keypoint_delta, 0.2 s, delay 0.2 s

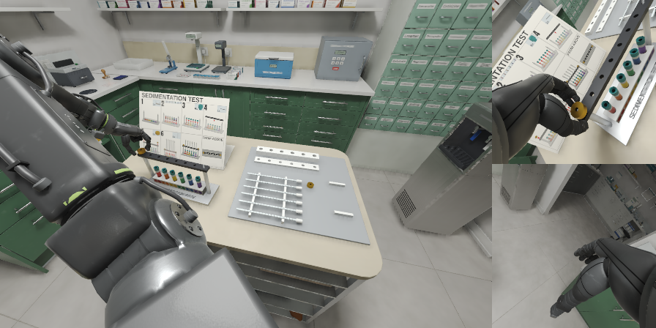R 495 285 -142, 1 100 0, 99 -1 13, 81, tips 13 -10 103, 18 89 104, 3 90 105, -11 90 102, -24 88 86. L -379 382 518, 0 100 0, -69 0 -72, 32, tips 13 -17 105, 20 -62 105, 5 -62 105, -8 -34 54, -18 -33 49. Base. Head 54 41. Camera 1402, 0 66 76, 100 0 0

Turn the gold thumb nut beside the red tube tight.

R501500499499500501499501501m500500500r500500500 L500499498551499483452499518t500500500i500500500m500500500r500500501l500500500 B500500500
